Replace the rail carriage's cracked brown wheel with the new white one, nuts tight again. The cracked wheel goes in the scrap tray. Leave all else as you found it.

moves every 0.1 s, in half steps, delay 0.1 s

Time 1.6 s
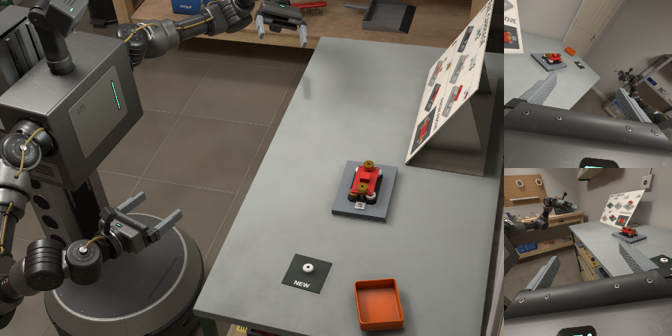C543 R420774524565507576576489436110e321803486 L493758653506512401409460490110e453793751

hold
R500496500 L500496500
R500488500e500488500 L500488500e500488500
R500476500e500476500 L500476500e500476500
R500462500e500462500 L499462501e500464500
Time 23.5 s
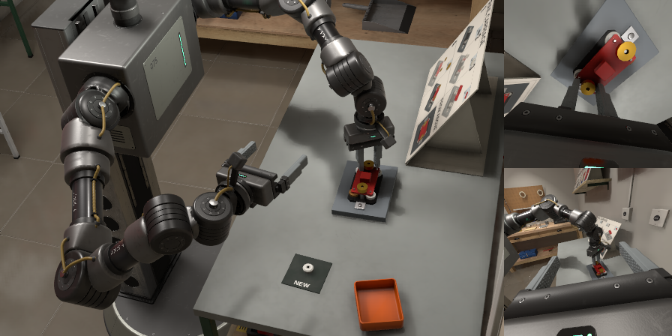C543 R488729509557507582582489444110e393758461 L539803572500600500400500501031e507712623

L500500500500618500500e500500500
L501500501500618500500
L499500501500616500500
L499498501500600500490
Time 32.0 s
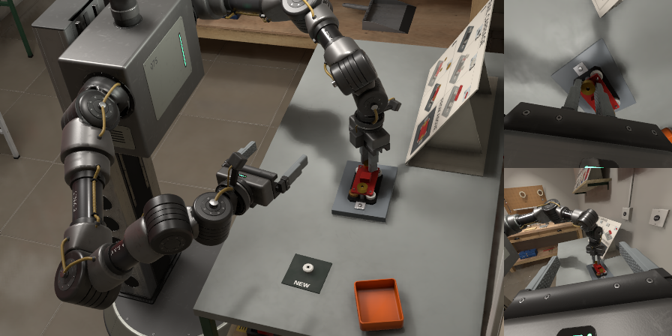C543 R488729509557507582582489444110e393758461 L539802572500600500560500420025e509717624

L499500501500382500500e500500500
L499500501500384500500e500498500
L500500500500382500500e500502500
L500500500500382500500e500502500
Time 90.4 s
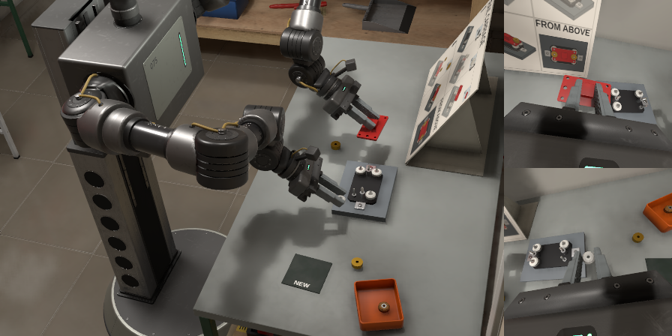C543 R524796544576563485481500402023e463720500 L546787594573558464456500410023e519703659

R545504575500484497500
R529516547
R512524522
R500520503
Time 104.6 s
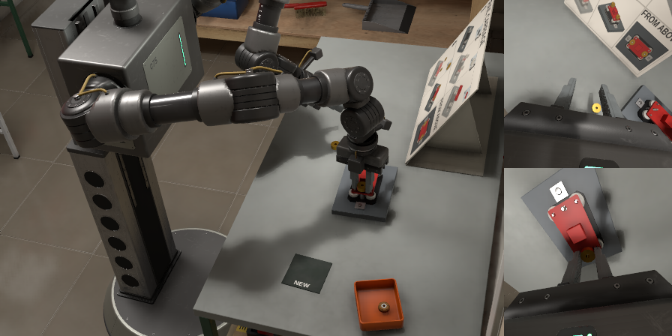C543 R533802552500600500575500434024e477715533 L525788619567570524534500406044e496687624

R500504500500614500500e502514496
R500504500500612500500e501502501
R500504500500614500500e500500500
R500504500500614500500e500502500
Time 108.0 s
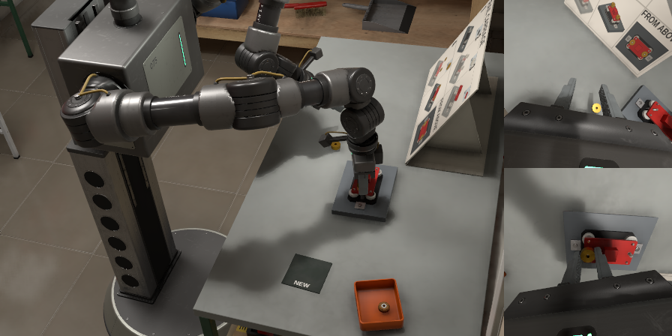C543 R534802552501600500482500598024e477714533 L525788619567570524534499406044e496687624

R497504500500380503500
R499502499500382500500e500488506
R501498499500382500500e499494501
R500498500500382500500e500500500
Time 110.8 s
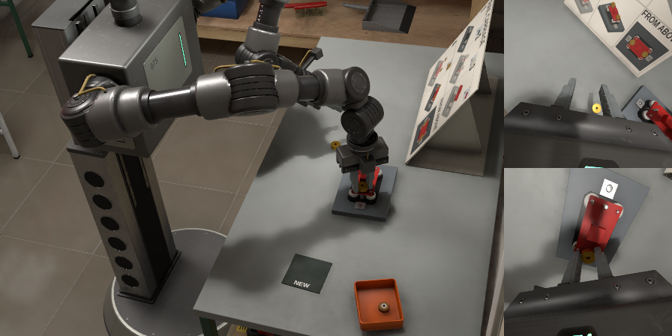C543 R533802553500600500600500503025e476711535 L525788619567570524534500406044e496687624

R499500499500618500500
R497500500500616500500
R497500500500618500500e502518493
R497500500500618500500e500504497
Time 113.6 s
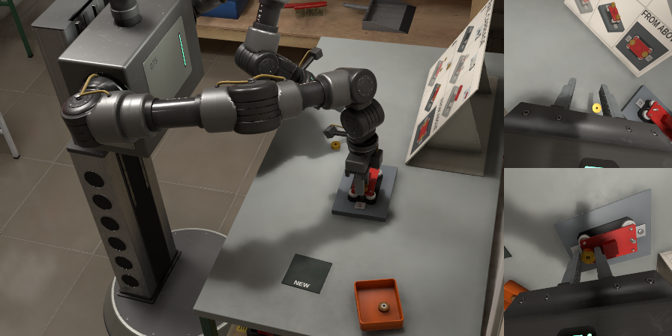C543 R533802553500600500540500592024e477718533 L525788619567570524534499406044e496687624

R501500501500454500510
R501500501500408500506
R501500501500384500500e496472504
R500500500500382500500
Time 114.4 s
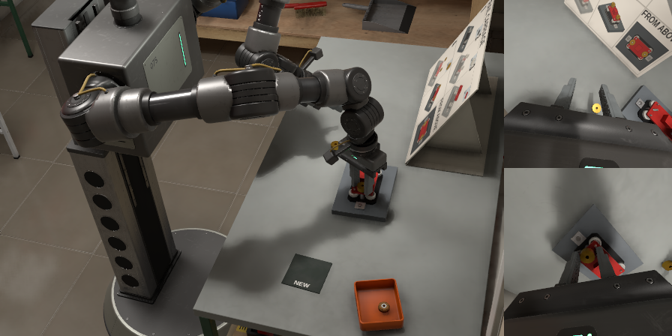C543 R533802553500600500421500561030e476710535 L525788619567570524534500406044e496687624

R500500500500382500500e500504497
R500500500500382500500e500504497
R500500500500382500500e500500500
R500500500500382500500e500500500
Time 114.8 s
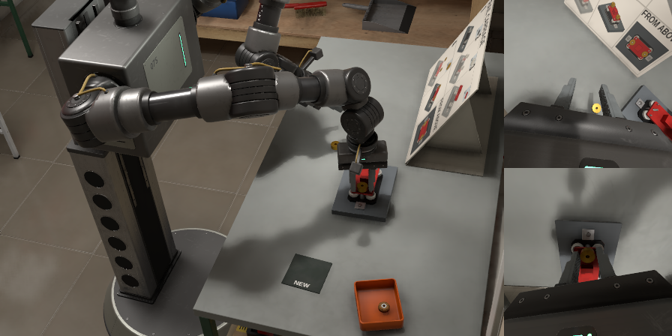C543 R533802553500600500401500484030e476711535 L525788619567570524534500406044e496687624

R500500500500384500500e501502501
R500500500500384500500e500500500
R499500501500382500500e500498500
R500500500500382500500e500498500
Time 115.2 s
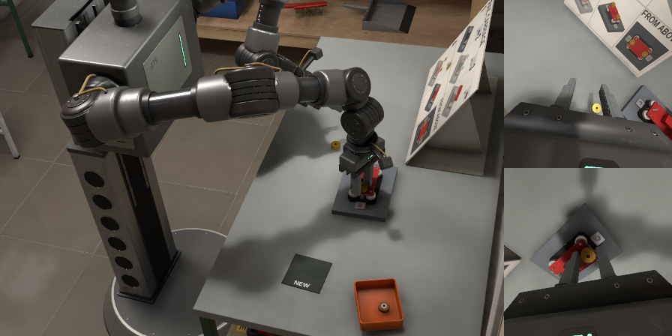C543 R533802553500600500444500417030e476711535 L525788619567570524534500406044e496687624

R500498500500382500500e500500500
R500500500500382500500e500500500
R500500500500382500500e501502501
R500500500500384500500e500498500
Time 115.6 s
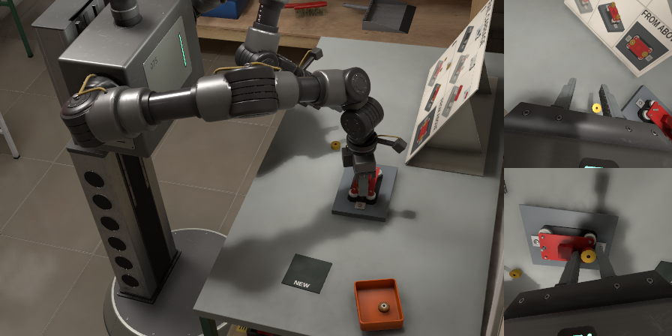C543 R533802553500600500522500403030e476710535 L525788619567570524534499406044e496687624

R499500501500382500500e500500500
R499498501500382500500e500500500
R500498500500382500500e500500500
R500500500500382500500e501500501
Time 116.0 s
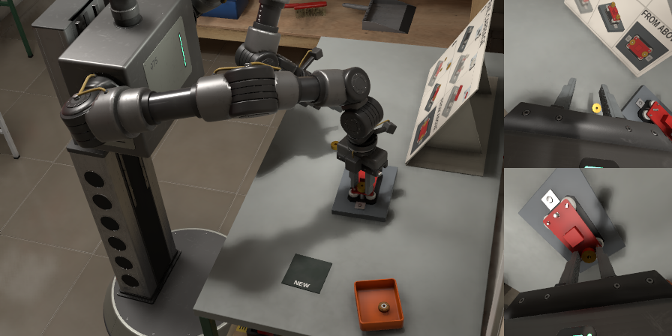C543 R533802553500600500586500450030e476710535 L525788619567570524534499406044e496687624

R499500499500382500500e501502499
R500500500500384500500
R500500500500382500500
R499500501500396500490
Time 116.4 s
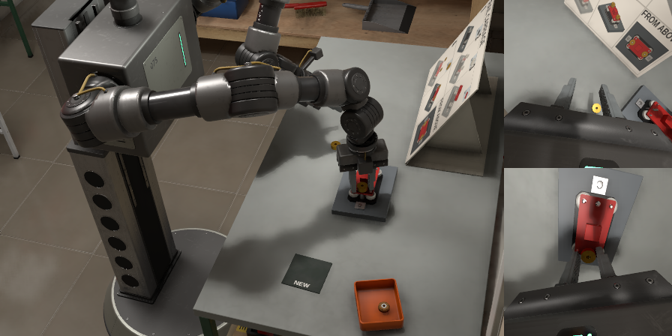C543 R533802553500600500596500529030e476709535 L525788619567570524534500406044e496687624

R499498501500472500500
R500500500500558500500
R500500500500608500500
R499500499500618500500
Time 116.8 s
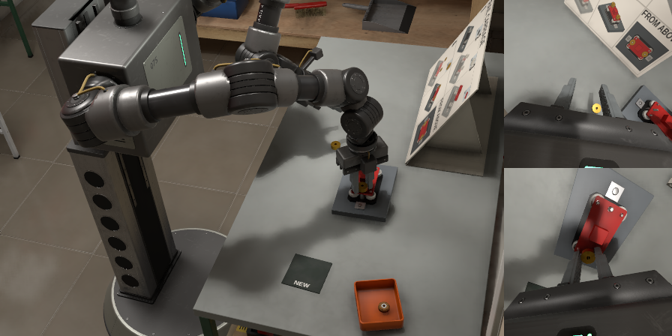C543 R533802553500600500599500513025e476710535 L525788619567570524534500406044e496687624

R499498499500620500500
R499498499500618500500
R497498500500618500500
R497498500500616500500
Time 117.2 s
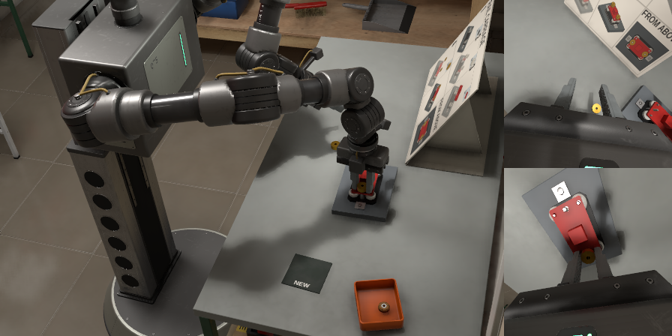C543 R534802553500600500577500436025e477715534 L525788619567570524534500406044e496687624

R497498500500618500500e499510493
R496500501500618500500e499498499
R496500501500618500500
R496498501500618500500e501502501
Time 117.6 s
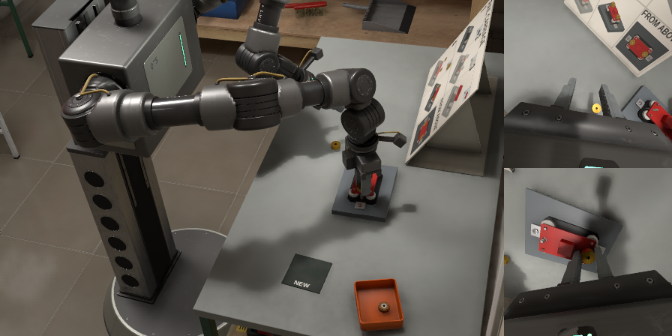C543 R534802552500600500505500400025e477717533 L525788619567570524534500406044e496687624

R496500501500616500500e499496499
R496500501500616500500e500492503
R497500503500616500500
R497500503500618500500e501504501
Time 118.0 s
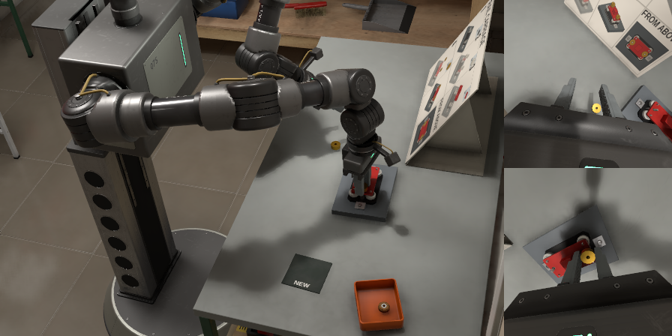C543 R533802552500600500430500428025e477717533 L525788619567570524534499406044e496687624

R499500501500618500500e500498503
R499500501500618500500e499492501
R499500501500618500500e500496503
R499500501500616500500e499500499
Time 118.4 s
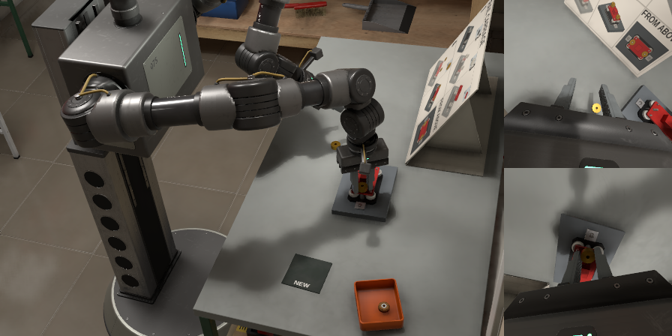C543 R533802552500600499400500502024e477716533 L525788619567570524534499406044e496687624

R499500501501618499500e500502497
R499500501501618499500e500500497
R499500501500618500500e499498499
R499498501500616500500e500502500
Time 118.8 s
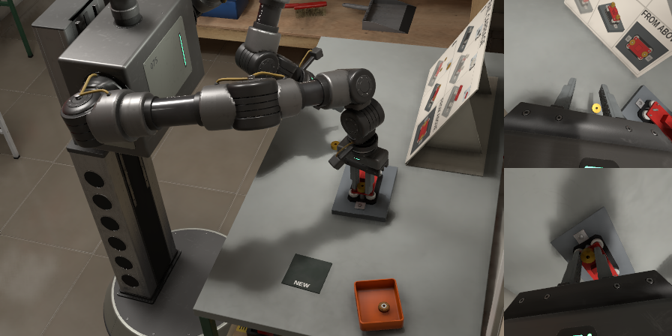C543 R533803552500600500433500574024e477716533 L525788619567570524534500406044e496687624

R499498501500618500500e500506497
R499500501500618500500e500500500
R499500501500618500500
R499500501500610500500
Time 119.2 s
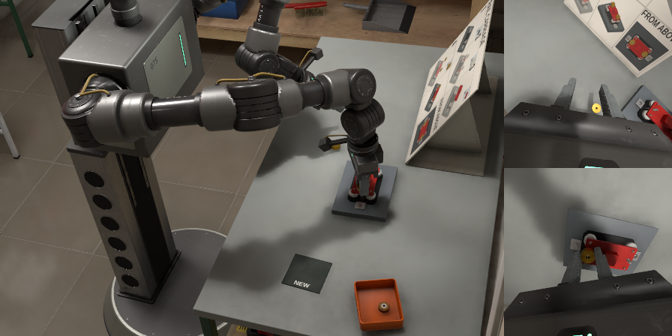C543 R533803552500600500509500600024e477717533 L525788619567570524534500406044e496687624

R499498501500572500500
R499498501500530500500
hold
hold
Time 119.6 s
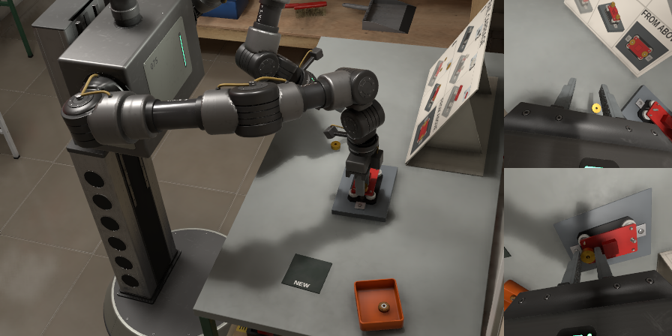C543 R533803552500600500540500592024e477719533 L525788619567570524534500406044e496687624

R499498501500454500510
R499498501500408500506e497476503
R499500501500384500500
R499498501500382500500
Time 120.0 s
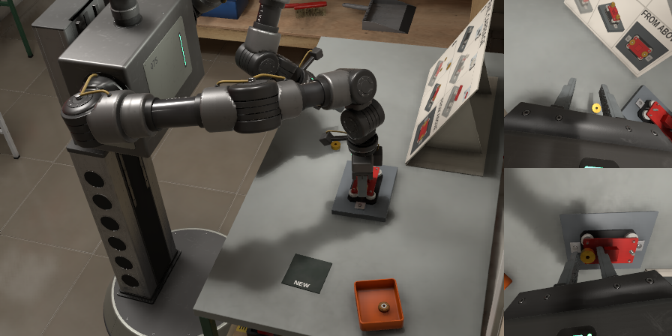C543 R533802553500600500491500600030e477716533 L525788619567570524534500406044e496687624

R500500500500382500500e495468510
R500500500500382500500
R499500499500382500500e497482505
R500498500500382500500e499496499
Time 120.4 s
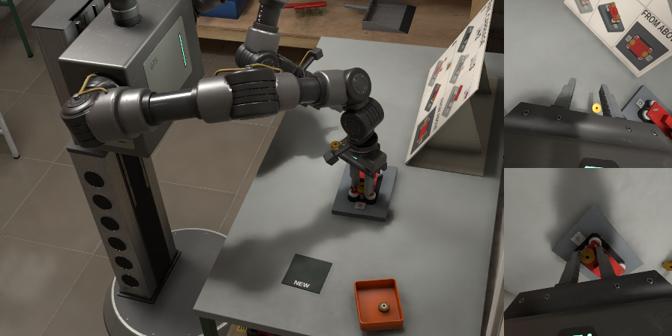C543 R533803553500600500421500561030e476711535 L525788619567570524534499406044e496687624

R500498500500382500500e500500500
R500500500500382500500e501500501
R500500500500382500500e500500500
R500500500500384500500e500498500
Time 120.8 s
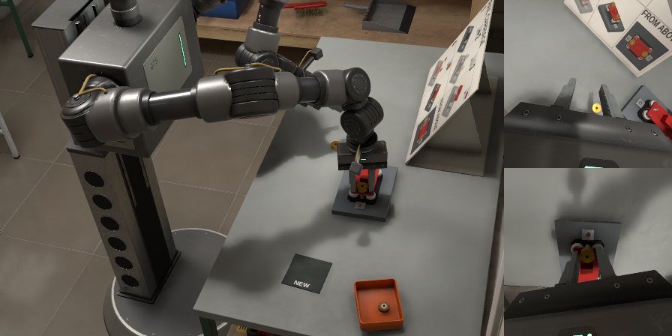C543 R533802553500600500401500484030e476711535 L525788619567570524534499406044e496687624

R500500500500384500500e500500500
R500500500500384500500e501502501
R500500500500382500500e500500500
R500500500500382500500e500500500
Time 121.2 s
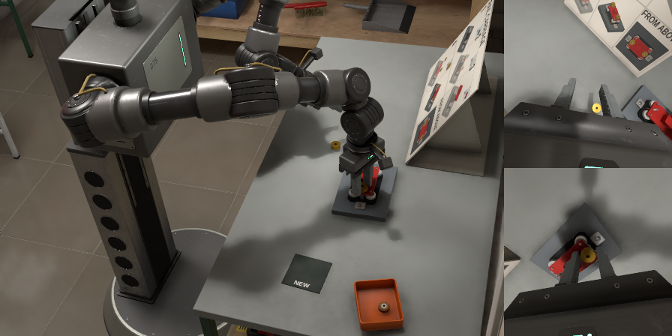C543 R533803553500600500444500417030e476711535 L525788619567570524534500406044e496687624

R500498500500380500500e500498500
R500498500500380500500e500500500
R500500500500382500500e500500500
R499500501500384500500e500500500
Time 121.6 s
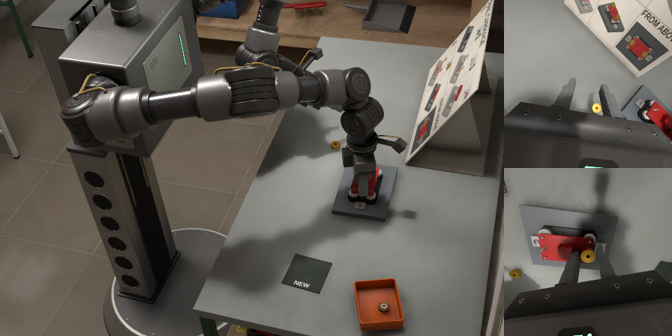C543 R533802553500600500523500403030e476711535 L525788619567570524534499406044e496687624

R500500500500384500500e500498500
R500500500500380500500e500500500
R500500500500382500500e500500500
R499500501500382500500e500500500
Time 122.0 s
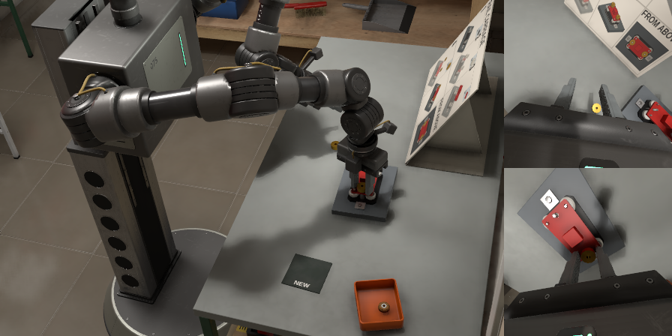C543 R533803553500600500587500450030e476711535 L525788619567570524534499406044e496687624

R500498500500384500500e500498500
R500500500500382500500
R500500500500382500500
R499500499499396501490
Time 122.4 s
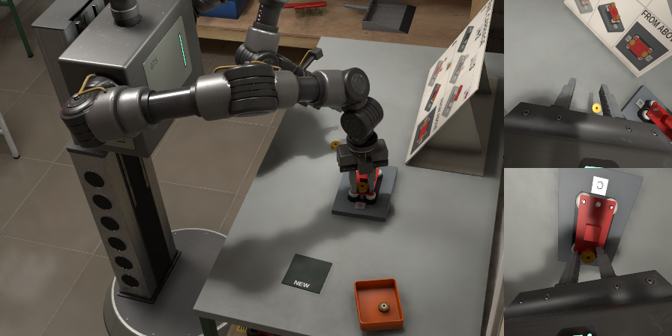C543 R533803553500600500596500529030e476708536 L525788619567570524534500406044e496687624

R500498500500472500500
R500500500500558500500
R499500501500608500500
R499500501500618500500
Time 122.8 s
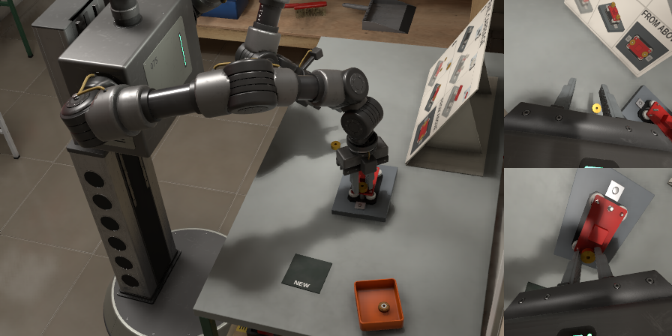C543 R533803553500600500599500513025e476709536 L525788619567570524534500406044e496687624

R499498501500618500500
R499498501501618499500
R499498501501618499500
R497498500500618500500
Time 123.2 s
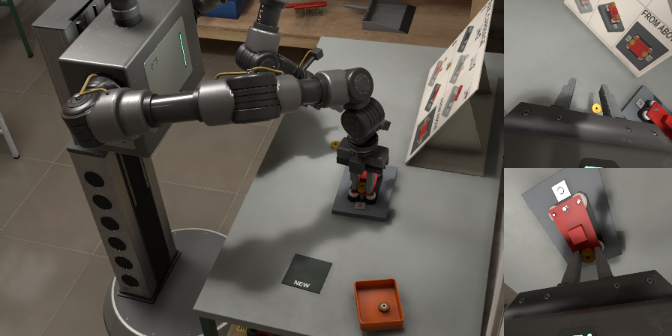C543 R534803553500600500577500436025e477715533 L525788619567570524534500406044e496687624

R497498500500618500500e502514496
R497498500500616500500e500504497
R496498501500616500500e500498500
R496498501500618500500e500498500
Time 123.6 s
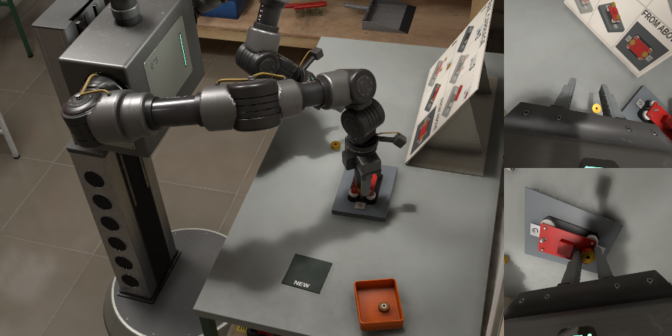C543 R534803552500600500505500400025e477717533 L525788619567570524534500406044e496687624

R497498503500618500500e500500500
R497498503500618500500e500502500
R497500503500616500500e501500504
R497500503500618500500e499498499
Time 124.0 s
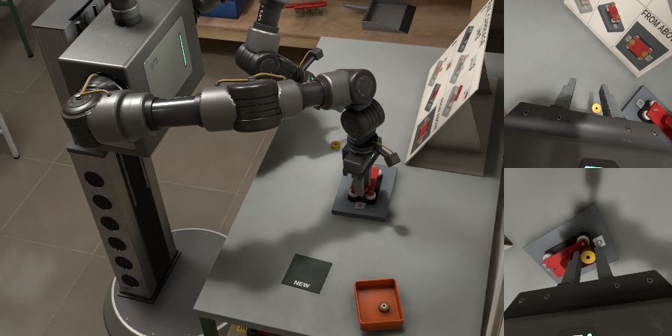C543 R534803552500600500430500428025e477717533 L525788619567570524534500406044e496687624

R497500503500618500500e499496499
R497498503500618500500e500500500
R497498503500616500500e500500500
R497498503500616500500e499498499
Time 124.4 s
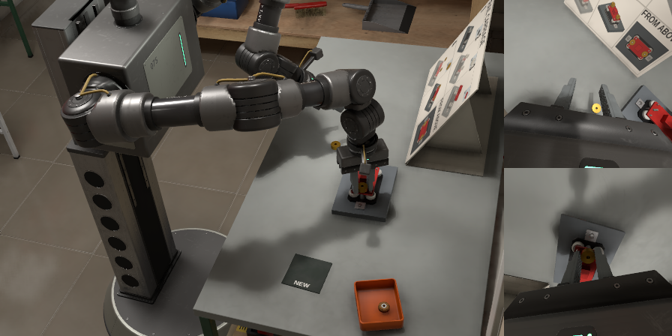C543 R533803552500600500400500502025e477717533 L525788619567570524534500406044e496687624

R497500503500616500500e500496503
R498500504500618500500e499500499
R500500503500618500500e500504500
R500498503501618499500e499500496
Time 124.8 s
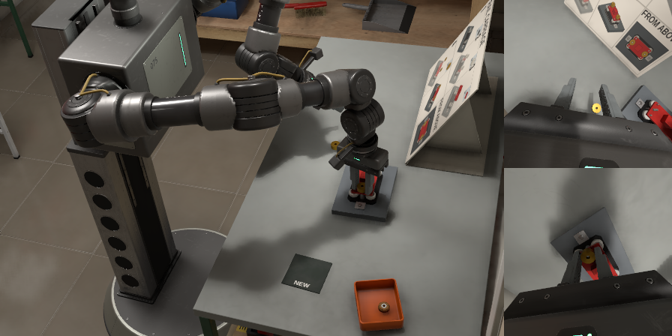C543 R533803552500600500433500574025e477717533 L525788619567570524534500406044e496687624

R500498503501618499500e500496500
R500498503500618500500e499500499
R500498503500618500500e500502500
R499498501500610500500
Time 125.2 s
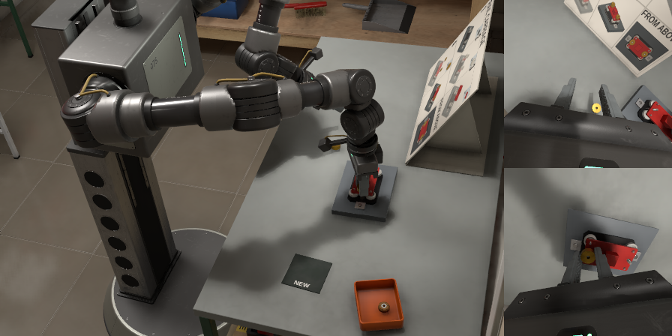C543 R533803552500600500508500600025e477717533 L525788619567570524534500406044e496687624

R499498501500572500500
R499498501500532500500
hold
hold
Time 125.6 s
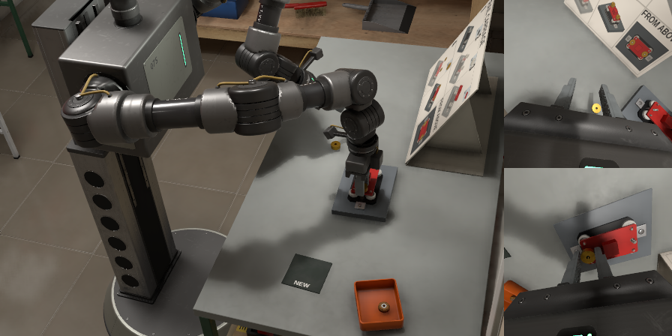C543 R533803552500600500540500592025e477719532 L525788619567570524534500406044e496687624

R499498501500454500510
R499498501500412500505
R499500501500388500500e497474505
R500500500500386500500
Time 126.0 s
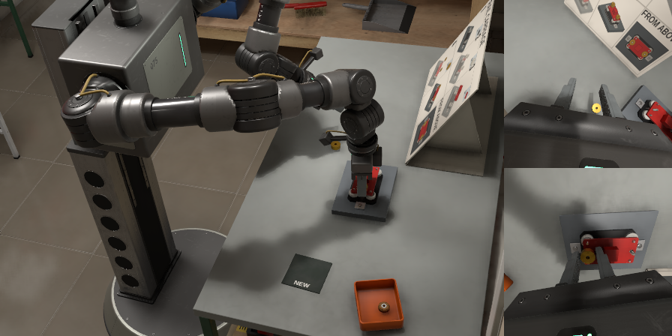C543 R533803552500600500494500600032e477716533 L525788619567570524534500406044e496687624

R500500503500384500500
R500498500500386500500
R499498499500386500500
R499500499500388500500e498488504
